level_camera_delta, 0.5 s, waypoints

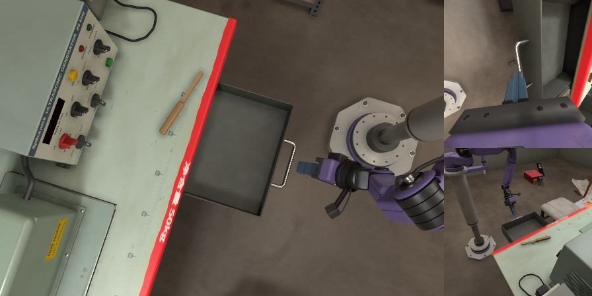R 201 991 63, -58 80 18, -77 -61 21, 0. Camera 1056, 0 99 11, 100 0 0

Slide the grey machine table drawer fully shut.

R496543500501502506500
